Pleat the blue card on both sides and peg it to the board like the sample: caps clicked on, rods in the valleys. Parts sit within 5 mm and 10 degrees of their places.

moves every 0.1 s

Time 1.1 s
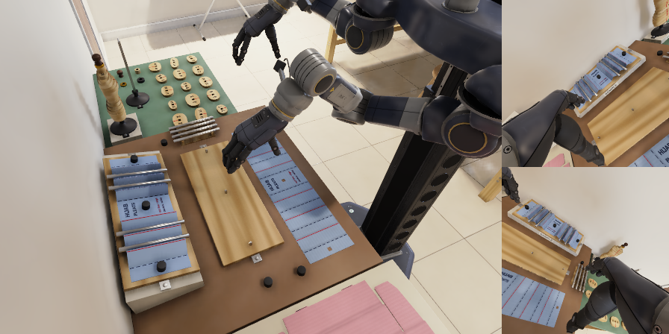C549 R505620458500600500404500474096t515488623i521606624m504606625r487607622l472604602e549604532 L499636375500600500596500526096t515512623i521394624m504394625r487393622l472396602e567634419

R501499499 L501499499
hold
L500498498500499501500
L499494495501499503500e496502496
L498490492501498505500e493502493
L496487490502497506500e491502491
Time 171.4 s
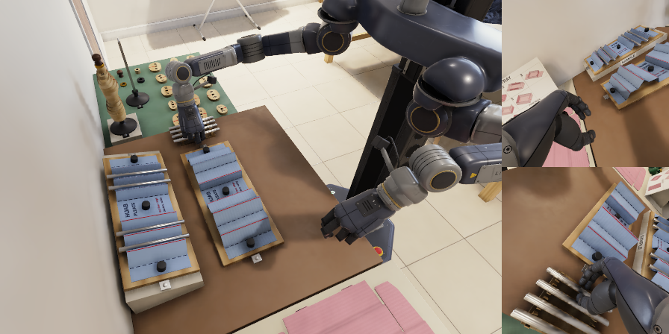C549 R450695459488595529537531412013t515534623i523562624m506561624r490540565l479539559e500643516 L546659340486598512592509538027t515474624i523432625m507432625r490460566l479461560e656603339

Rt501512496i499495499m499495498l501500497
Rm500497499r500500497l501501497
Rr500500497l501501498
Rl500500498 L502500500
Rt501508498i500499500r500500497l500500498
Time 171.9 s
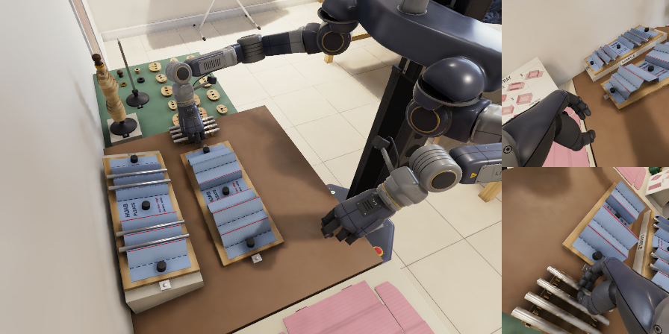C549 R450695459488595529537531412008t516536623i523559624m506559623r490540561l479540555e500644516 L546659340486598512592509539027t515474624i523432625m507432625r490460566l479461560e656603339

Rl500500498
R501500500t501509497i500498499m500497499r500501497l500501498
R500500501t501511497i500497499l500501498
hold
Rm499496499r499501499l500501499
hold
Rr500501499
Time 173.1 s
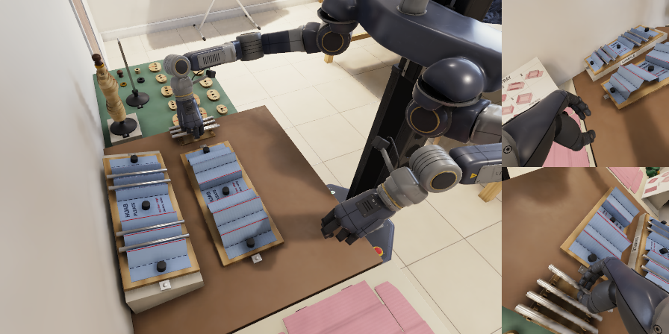C549 R450687459488595529537531412008t516537623i523560625m506559624r490543556l478542551e499641517 L546659340486598512592509539027t515474624i523432625m507432625r490460566l479461560e657603339

R513462473496500498500e492485490
R516468465496500498500e492487486
R519474460496500498500e492492482
R521484456496500498500e494498480
R522493454495500498500e495502478
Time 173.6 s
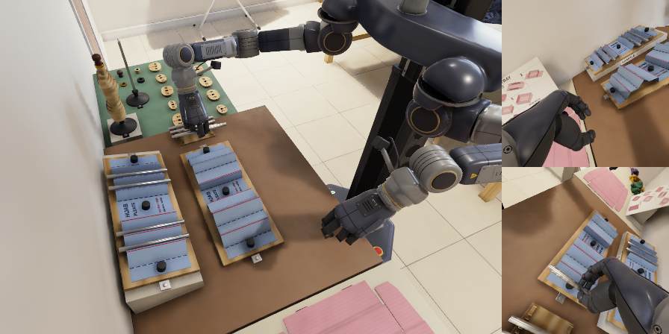C549 R459672439491597521538523410008t516537623i523560625m506559624r490543556l478542551e495635509 L547659340486598512592509538027t515474624i523432625m507432625r490460566l479461560e657603339

R522498453495500498500e496503476
R522499454496500498500e496503473
R522499454496500498500e497503472
R522499454495500499500e498503472
R522499454495500499500e500503473
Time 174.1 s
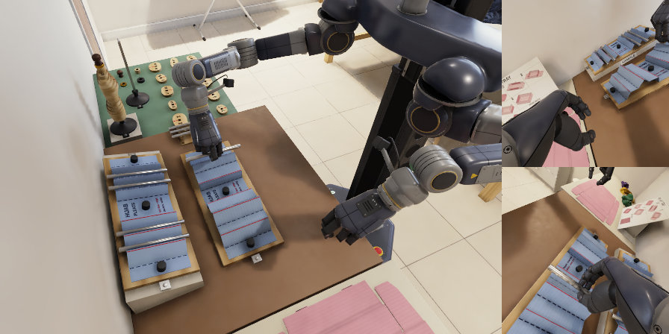C549 R471672412495599513539514409008t516537623i523560625m506559624r490543556l478542551e493637494 L547659340486598512592509539027t515474624i523432625m507432625r490460566l479461560e657603339

R522499454495500498500e501502471
R522499454495500498500e502502468
R522500454495500498500e503500468 L500499501
R521504454495501498500
R520507456495501499500
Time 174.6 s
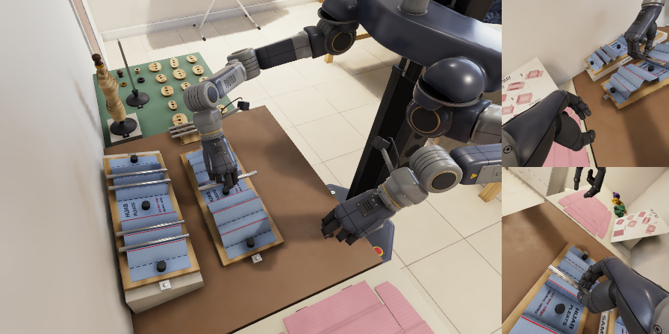C549 R483673385499600505539505408008t516537623i523560625m506559624r490543556l478542551e495637476 L546659340486598512592509538027t515474624i523432625m507432625r490460566l479461560e656602339

R518510463496500499500
R514509472497500499500
R508505485
R503501497
R501499502499500500500
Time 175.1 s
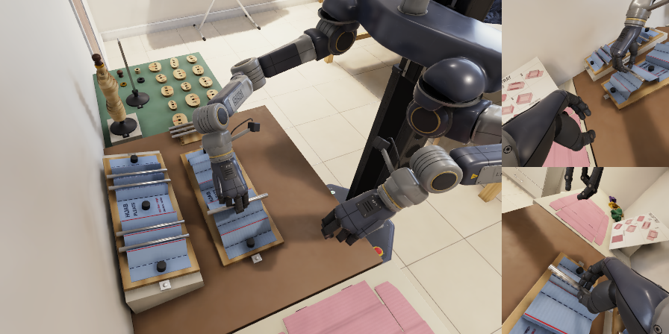C549 R489677371500600501538501408008t516537623i523560625m506559624r490543556l478542551e498639466 L546659340486598512592509539027t515474624i523432625m507432625r490460566l479461560e656602339

Rt499509497i500494498m500494498
hold
hold
hold
hold
R500498502
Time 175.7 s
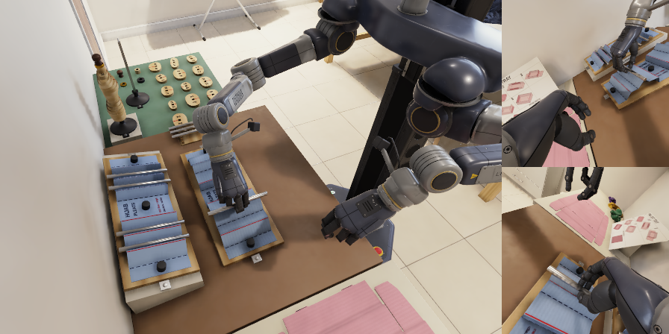C549 R489677371500600500538500408008t515536623i524559625m506559624r490543556l478542551e498640467 L546659340486598512592509539027t515474624i523432625m507432625r490460566l479461560e656602339

Rt500511497m500494497
hold
hold
R501504501
R501509501
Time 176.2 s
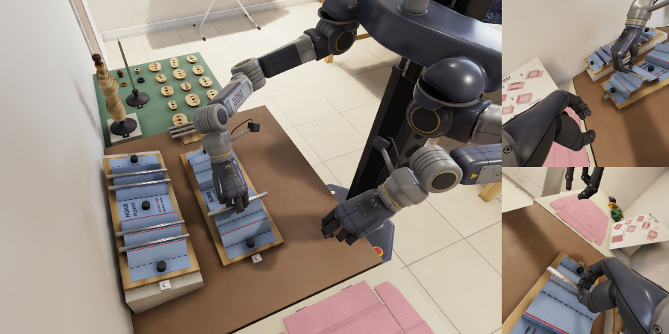C549 R489678371500600500538500408008t515536624i524559625m507559624r490543556l478542551e498640467 L546659340486598512592509539027t515474624i523432625m507432625r490460566l479461560e656602339

R501514502e501504501
R501517502
R500519502
R500518502
R501511502t501511496m499493497
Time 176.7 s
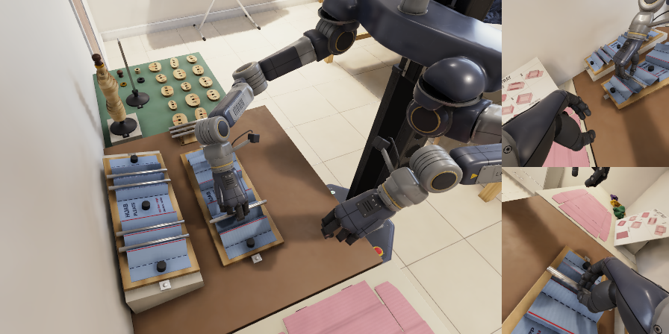C549 R489688372501600500538500408008t515536624i524559625m507559624r490543556l478542551e499644467 L546659340486598512592509539027t515474624i523432625m507432625r490460566l479461560e656602339

hold
hold
hold
Rt501510497m500495498
Rt500504499i500498499m500498499
